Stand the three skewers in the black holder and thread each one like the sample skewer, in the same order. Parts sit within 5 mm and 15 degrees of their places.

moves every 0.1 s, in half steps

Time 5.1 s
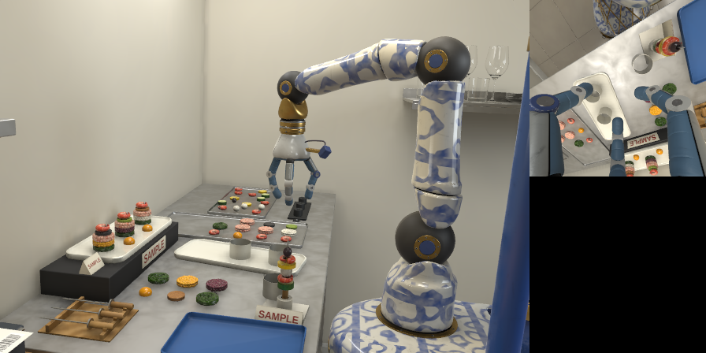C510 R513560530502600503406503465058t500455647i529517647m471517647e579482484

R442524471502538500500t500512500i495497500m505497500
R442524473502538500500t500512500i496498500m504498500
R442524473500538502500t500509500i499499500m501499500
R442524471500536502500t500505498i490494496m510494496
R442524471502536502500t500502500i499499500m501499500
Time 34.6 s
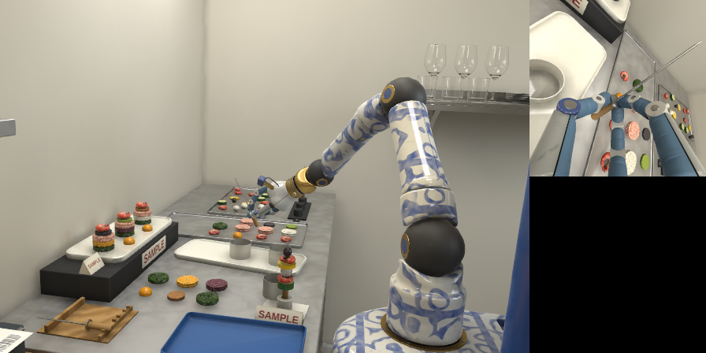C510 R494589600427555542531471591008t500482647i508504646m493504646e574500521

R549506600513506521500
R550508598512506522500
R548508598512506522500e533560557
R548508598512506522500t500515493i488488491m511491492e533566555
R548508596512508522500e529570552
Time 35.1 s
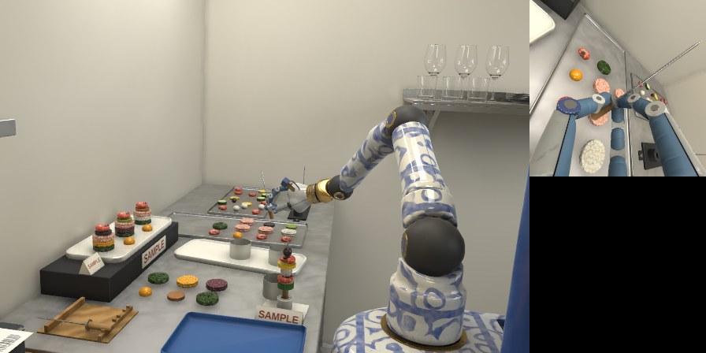C510 R508590628421534551542469585008t500482647i508504646m493504646e582516536

R548508596513508521500
R548508598513506521500
R545510599512506522500
R544510595512506522500
R537508580509506518500
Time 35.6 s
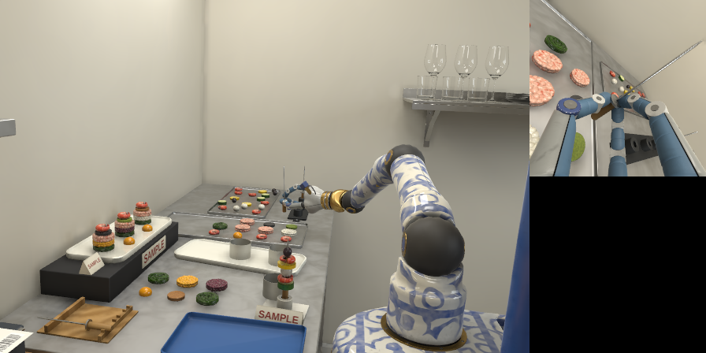C510 R522592655420512558553470579008t500482647i508504646m493504646e587540549

R528506562508506514500
R512502533
R500500510502502502500
Ri489488491m510490492
R498500500
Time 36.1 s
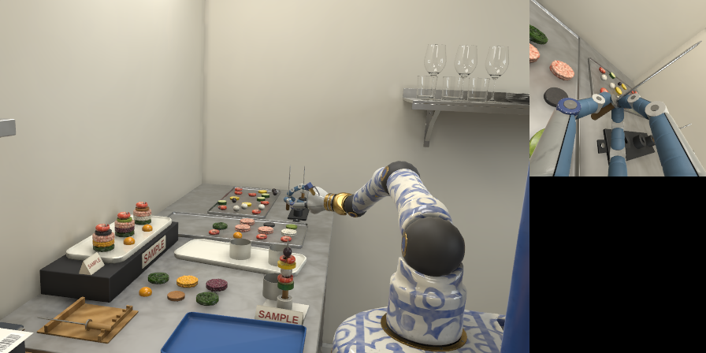C510 R525592661421506560556470577008t500482647i508504646m493504646e586551551

hold
hold
R498498498
hold
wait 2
Rm509491493 B500498500
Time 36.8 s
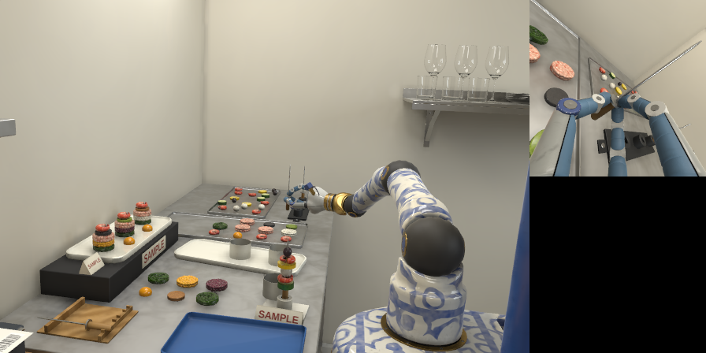C510 R525592661421506561556470577008t500482647i508504646m493504646e586551551

B499493500
B498485500
B498477500
B497471500
B496466500
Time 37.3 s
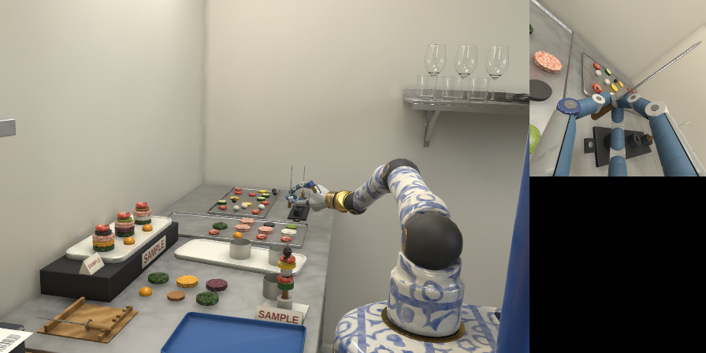C510 R527592670421506561556470577008t500482647i508504646m493504646e589551561

B496462500
B496459500
Rt500516492i490487492 B496458500
B496458500
B496460500
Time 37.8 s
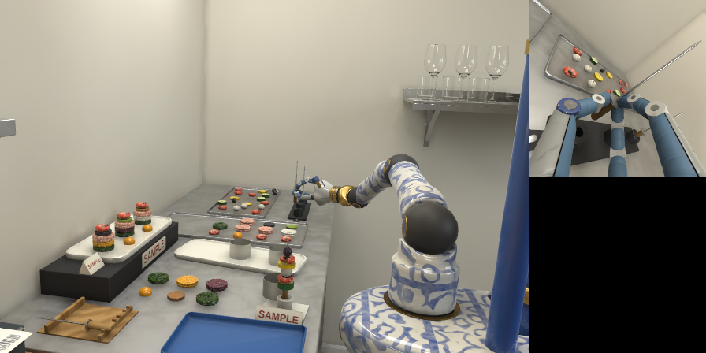C510 R534592692421506561556470577008t500482647i508504646m493504646e595551582

B496464500
B497470499
B497476499
Rm508491494 B498483500
B499491500
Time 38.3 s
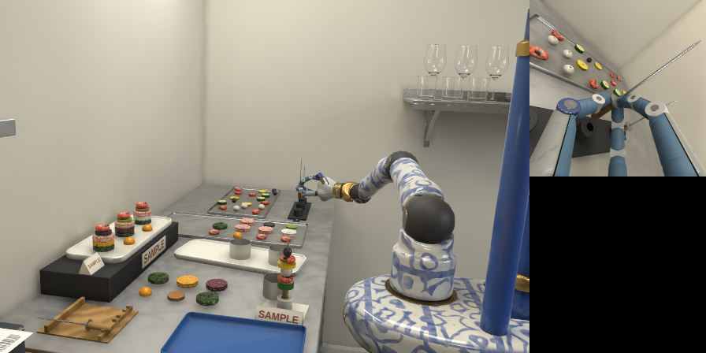C510 R538593707421506561556470577008t500482647i508504646m493504646e600551597

hold
hold
hold
hold
R500500500
R502504500
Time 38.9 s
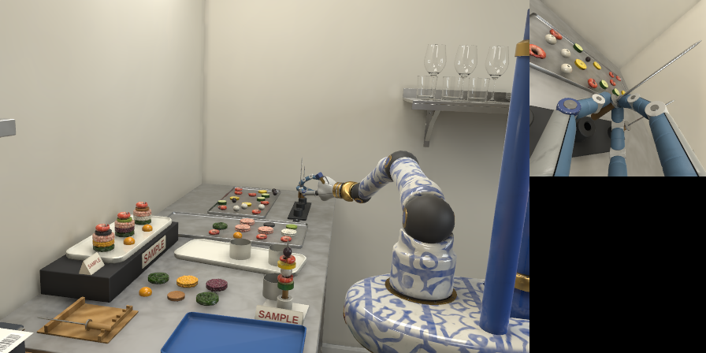C510 R538592708421506561556470577008t500482647i508504646m493504646e600551598

R502508502
R504508503498500500500
R504510503
R504510503498500498500
R502510502
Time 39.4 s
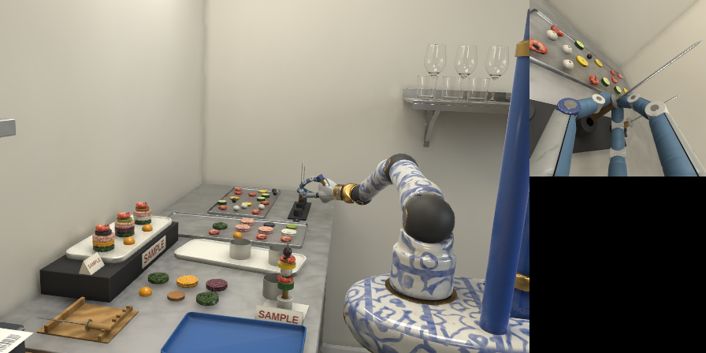C510 R539595708421507560556471577008t500482647i508504646m493504646e600553598

R502510502
R504510503m507490494
R502510502
R500510500
R500510500
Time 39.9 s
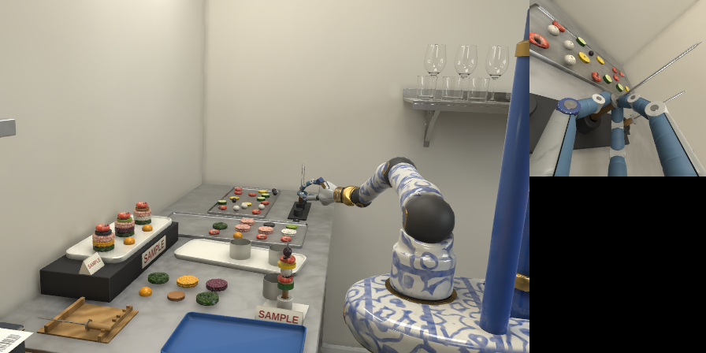C510 R540598709421508560556471577008t500482647i508504646m492504646e599556599

R502510500
R500512500
R500510500
R500510500
R500512500
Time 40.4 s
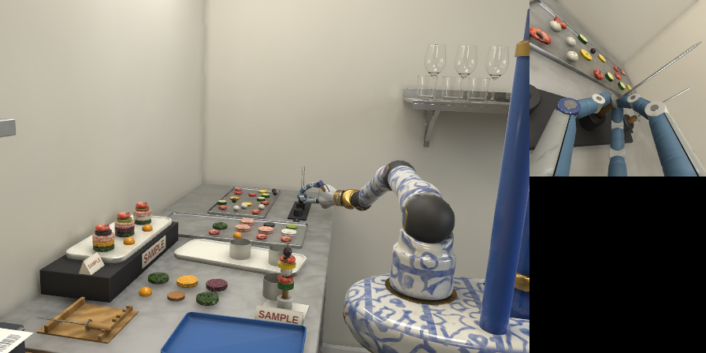C510 R540601709421508561556471577008t500482647i508504646m492504646e599559599

R500512500
R500510500
R500510498
hold
R500502500
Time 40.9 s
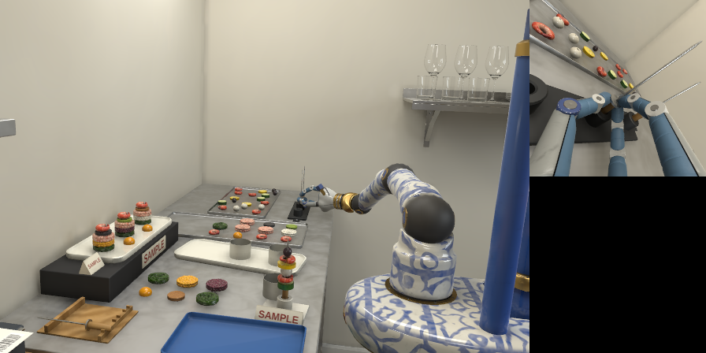C510 R540604709421508561556471577008t500482647i508504646m492504646e599561599

hold
hold
Rt500514493i491491494m506493496
Rt500506497i497495497m502497498
Rt500499500i501500500m499500500
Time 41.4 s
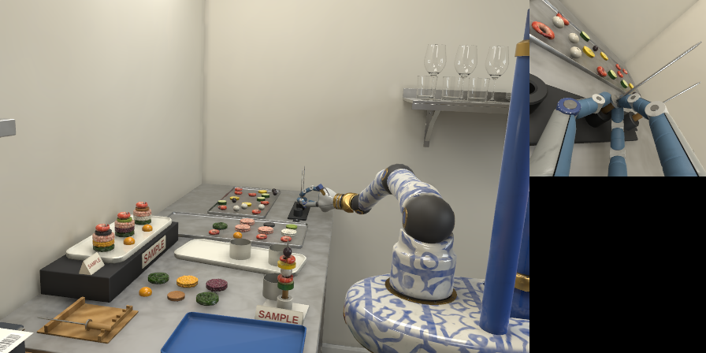C510 R540604709421508561556471577009t500481647i508505646m492504646e599561599

Rt500499500i501500500m499500500
Rt500499500i501501500m498501500
Rt500498500i502501500
Rt500496500i505502500m495502500
Rt500494499i511506499m491505500
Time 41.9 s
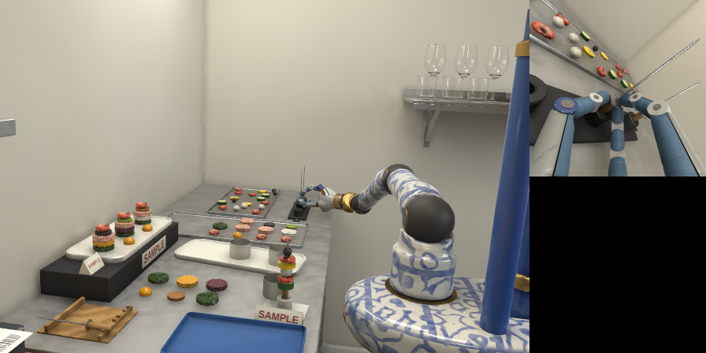C510 R540604709421508561556471577015t500477647i511506647m489506646e599561599

Ri509505500
Rt500499500i505503500m494504501
R502500498t500499501i504503501m495504501
R522496481498500500500t500501500
R542488457496500497500t500501500m497502500
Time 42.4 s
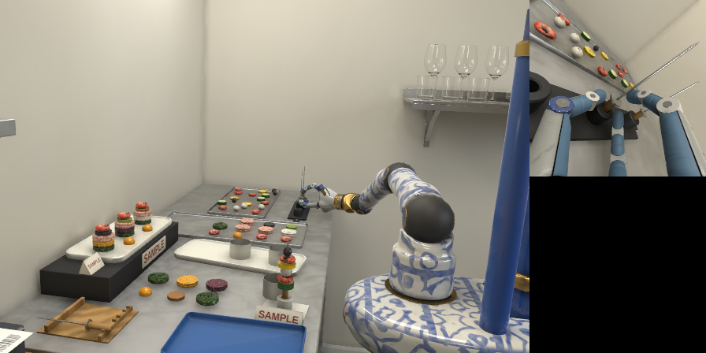C510 R542604707421509561556471577033t500473647i520512647m480512647e601558599

R524482431495498491500t500502500
R487482410493494482500
R465482400490492478500
R459482399488492478500
R455482401486492477500
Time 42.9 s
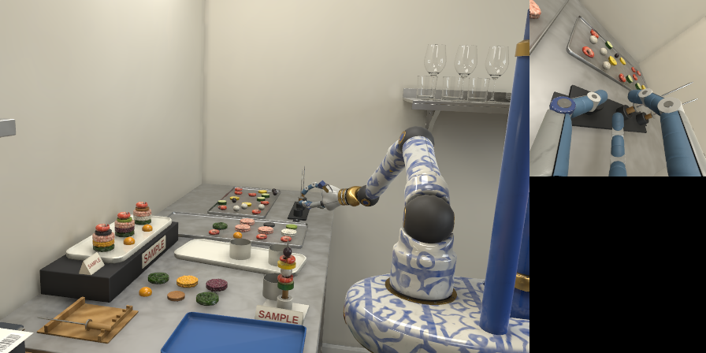C510 R539600684421524557549469581034t500475647i521513647m478513647e606530590

R453482400486490477500
R453482400488490478500
R452484402488492478500
R452484402488492478500
R453484400488492478500
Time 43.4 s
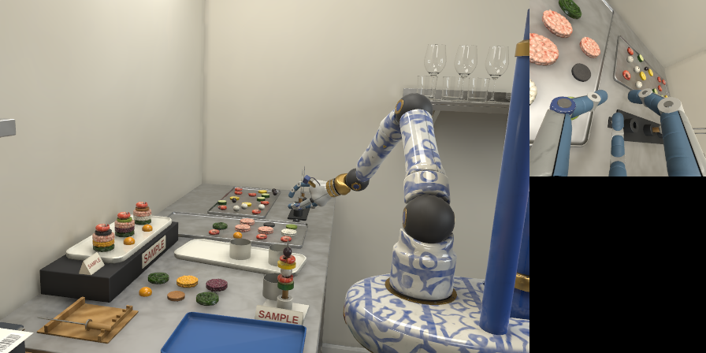C510 R526596657425546547537470588034t500475647i521513647m478513647e597507576

R453484400486492477500
R452484402486492477500
R454484404488492478500e474456439
R452486402488492478500e474460439
R452488402488494478500
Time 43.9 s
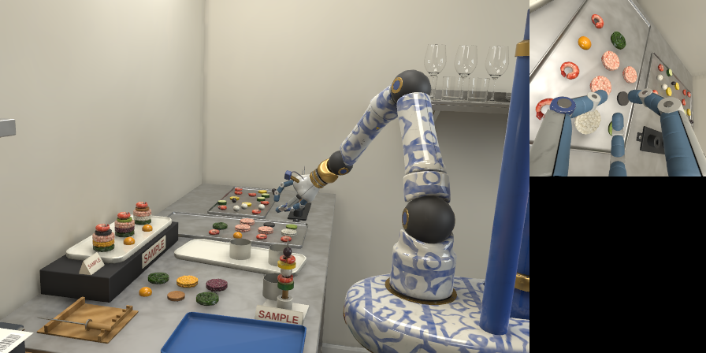C510 R514592630434566536525474593034t500475647i521513647m478513647e589494558

R452490402488494478500
R452490402488492478500
R454492404488492478500
R454494403488494478500
R454494403488494478500
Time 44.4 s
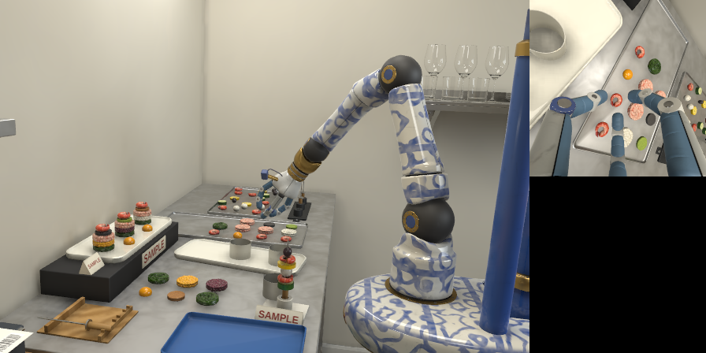C510 R501590603448582524514480597034t500475647i521513647m478513647e576487540

R454494404488494478500
R454496404488494478500
R452498404488494478500
R452498402488494478500
R452500402488494478500
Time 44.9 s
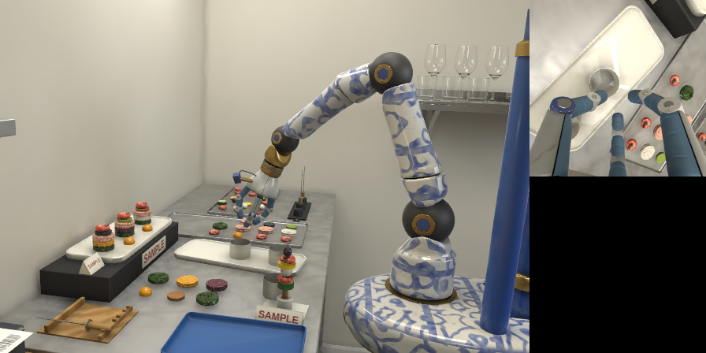C510 R488589575466593512504489599034t500475647i521513647m478513647e568487529

R452500404487494479500
R452500404487494479500
R454498404487494479500
R454500404488494478500
R452500404488494478500
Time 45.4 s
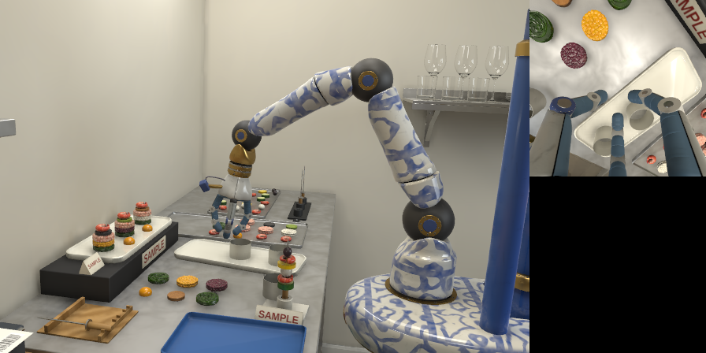C510 R476589548486599500497500600034t500475647i521513647m478513647e555492525

R452500404487494479500
R454500404487494479500
R460500418489494482500
R467502435490496486500
R482500462
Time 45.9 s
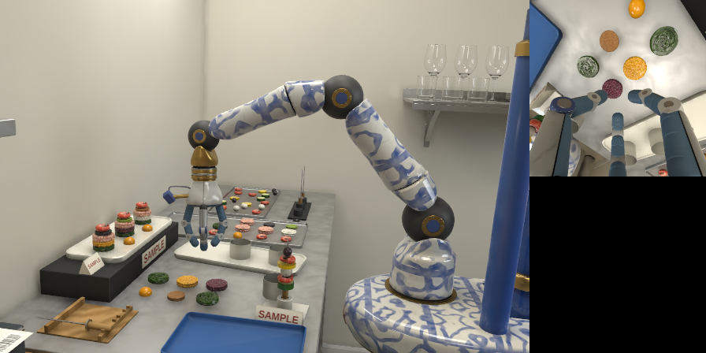C510 R465589524504599489493511599034t500475647i521513647m478513647e539501521

R494500487
hold
hold
hold
B501504500
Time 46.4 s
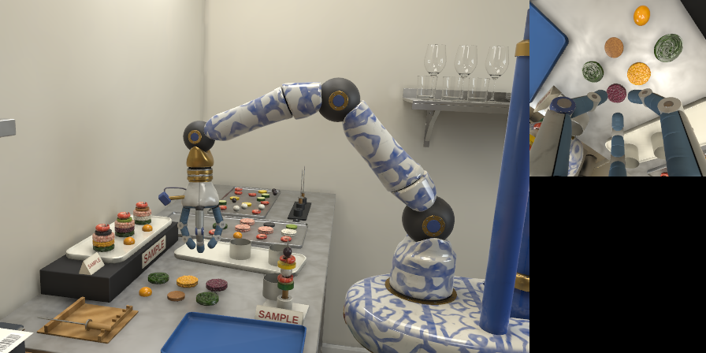C510 R464589522505599488493512599034t500475647i521513647m478513647e538502520

B501512500
B502522500
B503532500
B505540500
B505545500
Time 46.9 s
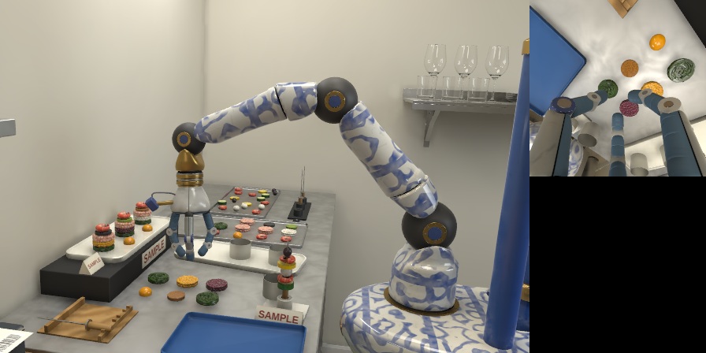C510 R459589507505599488493512599034t500475647i521513647m478513647e535502507

B505549500
B505552500
B506553500
B506550500
B505546500
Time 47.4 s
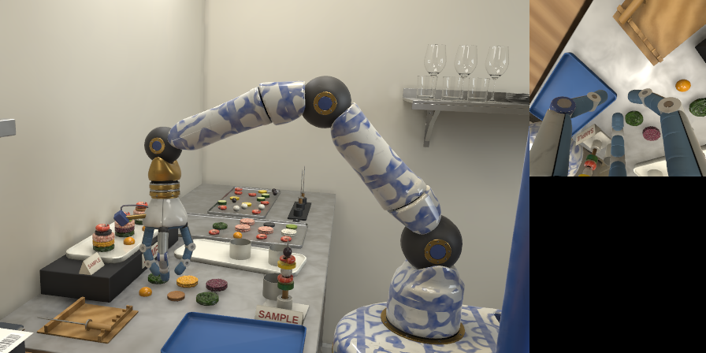C510 R451590479505599488493512599034t500475647i521513647m478513647e527502480

B504540500
B504534500
B503525500
B502515500
hold
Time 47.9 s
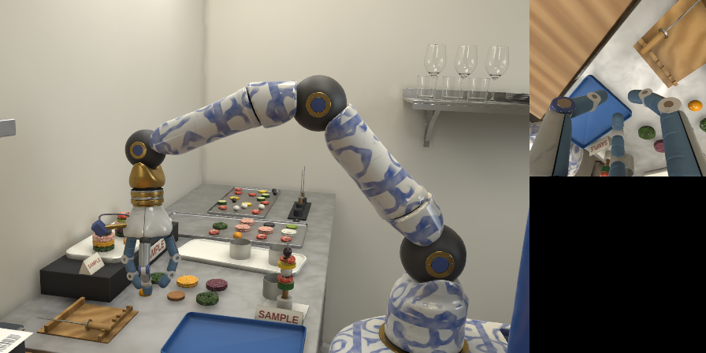C510 R447589466505599489493512599034t500475647i521513647m478513647e522502464

hold
hold
hold
R496502499
R475508504
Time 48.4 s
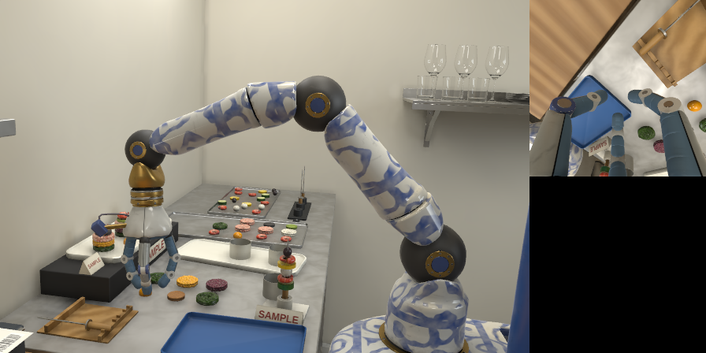C510 R446590466504599488493512599034t500475647i521513647m478513647e521502464

R452516508
R433524510
R423528511500500500500
R421530510
R423532509
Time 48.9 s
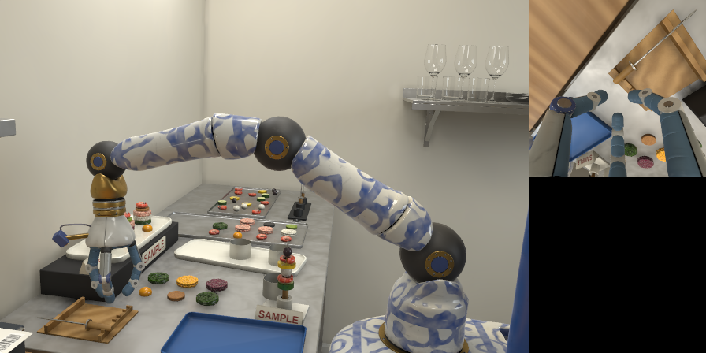C510 R427597469506599488493512599034t500475647i521513647m478513647e506521466

R438528505
R455522504
R477510502
R494504501
hold
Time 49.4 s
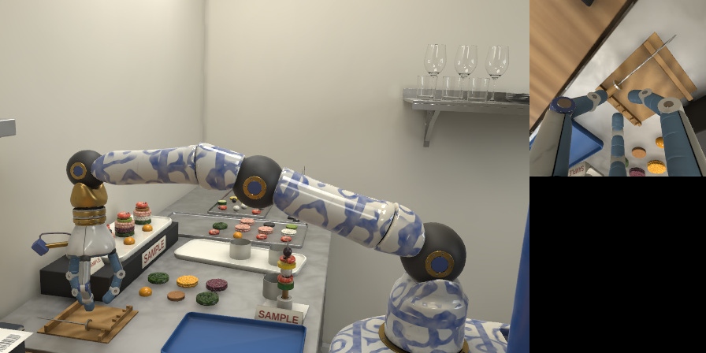C510 R419601469505599488493512599034t500475647i521513647m478513647e497539467

hold
R499524496498502498500
R497548491499502494500
R495552493
R499542496
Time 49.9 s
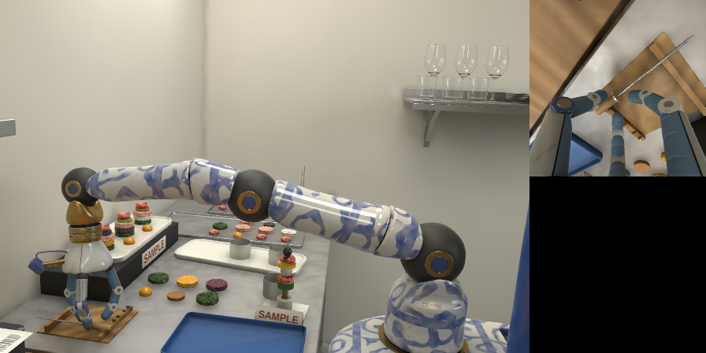C510 R419609468508599488495513599034t500475647i521513647m478513647e495545467

R501522496
hold
R500500500500502500500
Rt500503500i497498500m502499500
Rt500506500i495497500m504498500
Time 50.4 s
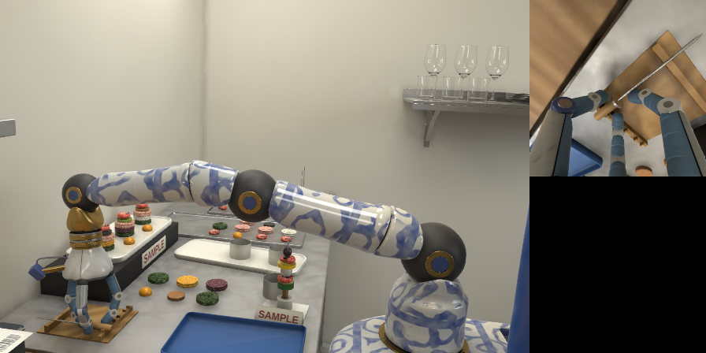C510 R419612468508599488495513599031t500477647i520512647m479512647e495545466

hold
Rt500506500i495497500m504497500
Rt500505500i495497500m504497500
Rt500506500i495497500m504497500
Rt500500499i495496499m505498500
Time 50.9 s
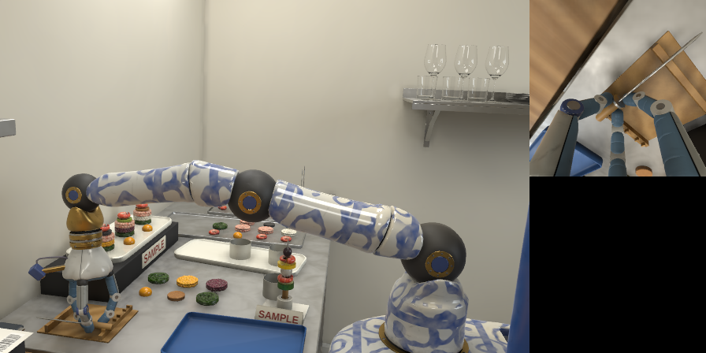C510 R419612468508599488495513599017t500484647i513509647m485509647e495545466

Rt500499499i494496499m505498500
Ri494496499m500500499
R500500500t500505498i496497498m503498498
Rt500511496i492494494m509495495
Rt500516493i487491490m514491492
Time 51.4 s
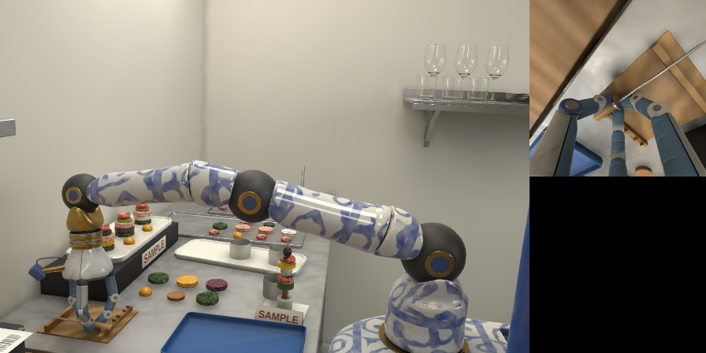C510 R419612468508599488495513599010t500484646i509507646m490507645e495545466

R502494500i487489490m513491492
R512466500m510491493
R524436504500500502500i489489492
R539424521505502507500m509491494
R549428543510506510500
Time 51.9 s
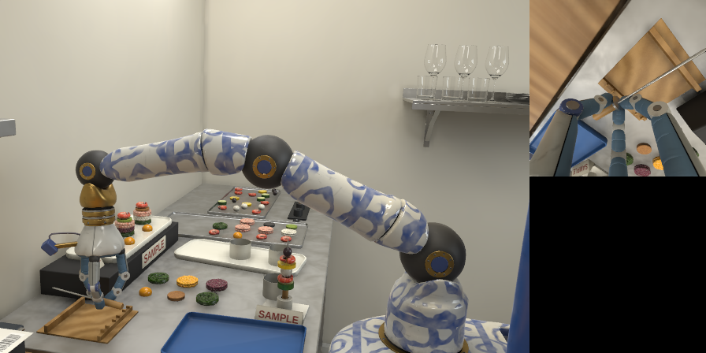C510 R425599471504599490496510599008t500484646i508507645m492507644e501529466

R556444565514508515500
R557462577515510519500i490488492
R558472583517510521500m508490493
R558474583517510521500
R556478585517512519500
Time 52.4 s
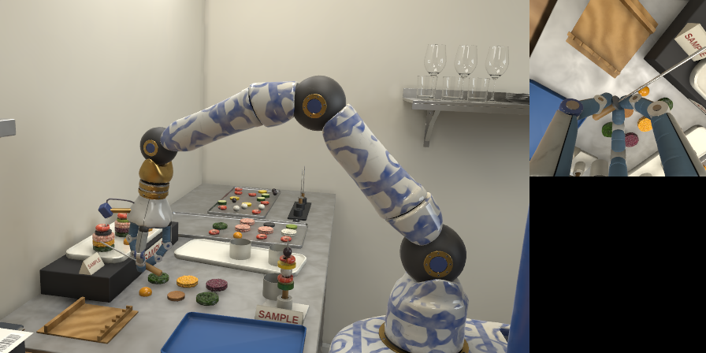C510 R440589493484599506505495600008t500484647i508506645m492506644e522502468

R556482587519512520500
R556484585519510520500i491488493m507490494
R558486585519510522500
R558492585517512521500
R556496585517512519500
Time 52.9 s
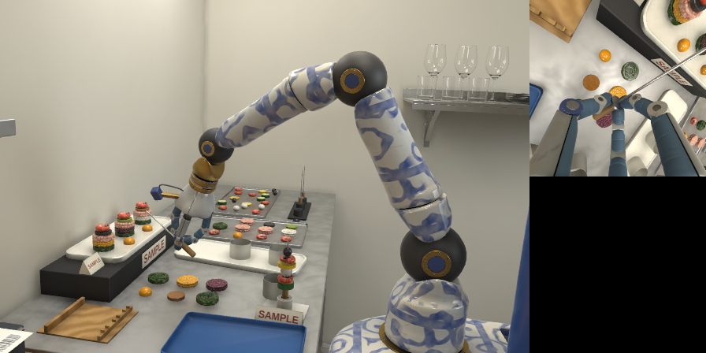C510 R455585518466591524519481596008t500484647i508506645m492506644e539491468

R556498587519512520500
R556500587519512522500
R558500587517510521500t500515493i492488493
R558502587517510521500
R554502587519512522500m506490495
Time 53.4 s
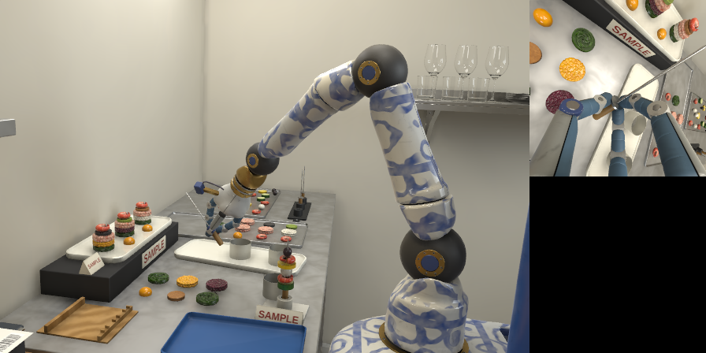C510 R470585543452577543534471590008t500484647i508505645m492506644e549488473

R556502587519512522500
R556502587519512522500
R555502589517512521500t500516492i493488494m506490495
R555506589517510521500e515512553
R555506589519510522500e507516552
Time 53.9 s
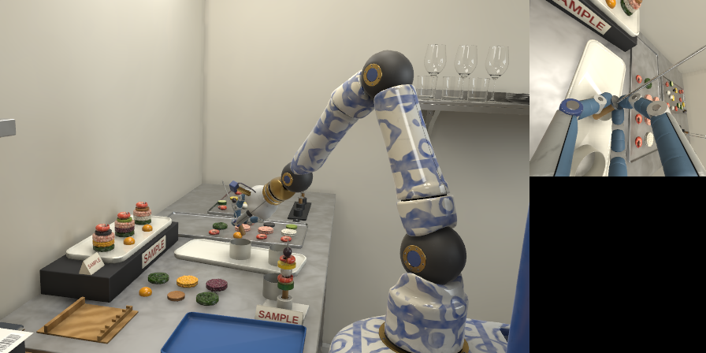C510 R485586568444558560549465580008t500484647i508505645m491505644e556489486

R556508585518512524500
R556510587518512524500
R555512589519512522500i494489494m505489495
R555512589517512521500
R554514587517510521500
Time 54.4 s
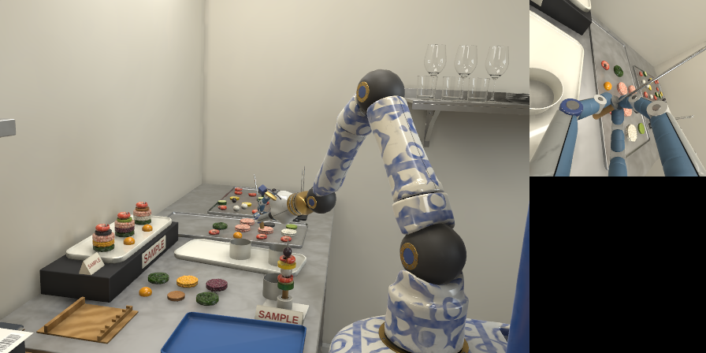C510 R501588593442534574565466568008t500484647i508505645m491505644e557497504

R556516587519512522500
R554518587519512522500
R552516584519512522500
R544514573515510519500
R533512555512508514500
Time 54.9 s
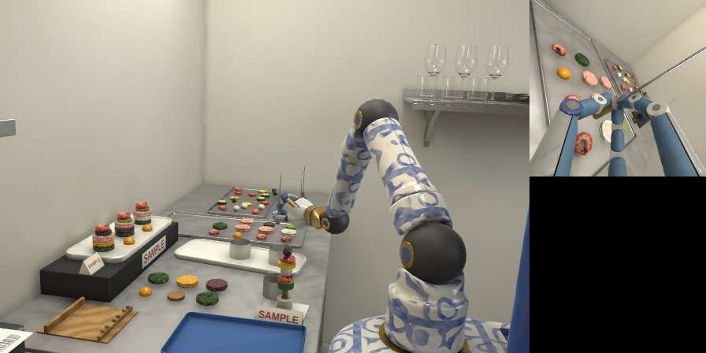C510 R514592614445513582577469556008t500483647i508505645m491505644e561513522

R519508528
R505502507502502502500
hold
hold
R500500500
